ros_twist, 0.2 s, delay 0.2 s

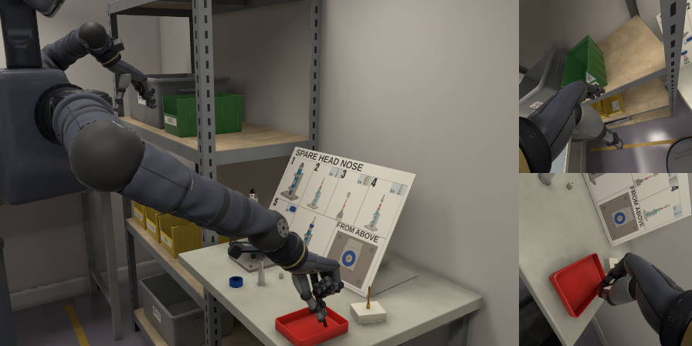R 330 -610 52, 7 -37 -93, 98 20 0, 0, tips 16 34 125, 17 51 125, 7 44 68, -10 41 61, -22 40 55. L 385 126 389, 0 0 -100, -100 0 0, 96, tips 15 12 123, 21 -106 124, 4 -106 125, -13 -107 122, -28 -104 102. Base. Camera -326 -1102 532, 68 69 -25, 71 -71 -1

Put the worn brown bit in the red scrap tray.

right_twist: {linear: {x: -0.002, y: 0.026, z: -0.033}, angular: {x: 0.00, y: 0.00, z: 0.00}}
right_gripper: {position: 0.000}
right_thumb: {thumb_x: 0.000, thumb_y: 0.000, thumb_z: 0.000}
right_index: {index_x: 0.000, index_y: 0.000, index_z: 0.000}
right_middle: {middle_x: 0.000, middle_y: 0.000, middle_z: 0.000}
right_ring: {ring_x: 0.000, ring_y: 0.000, ring_z: 0.000}
right_little: {little_x: 0.000, little_y: 0.000, little_z: 0.000}
left_twist: {linear: {x: 0.000, y: 0.000, z: 0.000}, angular: {x: 0.00, y: 0.00, z: 0.00}}
left_gripper: {position: 0.096}
left_thumb: {thumb_x: 0.000, thumb_y: 0.000, thumb_z: 0.000}
left_index: {index_x: 0.000, index_y: 0.000, index_z: 0.000}
left_middle: {middle_x: 0.000, middle_y: 0.000, middle_z: 0.000}
left_ring: {ring_x: 0.000, ring_y: 0.000, ring_z: 0.000}
left_little: {little_x: 0.000, little_y: 0.000, little_z: 0.000}
cmd_vel: {linear: {x: 0.000, y: 0.000}, angular: {z: 0.00}}
